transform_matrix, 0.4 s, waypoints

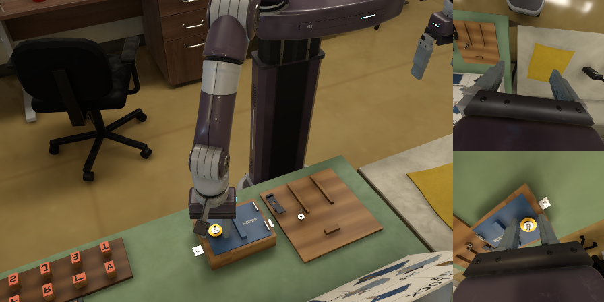R 487 -458 60, 0 1 -100, -31 -95 -1, 41. L 411 85 324, 0 0 -100, 0 100 0, 94. Base. Camera 1000 -579 818, -69 20 -70, 30 95 -2
right matrix: 0.950 -0.313 -0.003 0.487 -0.313 -0.950 0.011 -0.458 -0.006 -0.009 -1.000 0.060; gripper: 0.041
left matrix: -1.000 0.000 -0.002 0.411 0.000 1.000 0.002 0.085 0.002 0.002 -1.000 0.324; gripper: 0.094
base: 0.000 0.000 0.000

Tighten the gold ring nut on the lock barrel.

right matrix: 0.867 0.499 -0.005 0.487 0.499 -0.866 0.016 -0.458 0.003 -0.017 -1.000 0.060
left matrix: -1.000 0.000 -0.001 0.411 0.000 1.000 0.002 0.085 0.001 0.002 -1.000 0.324
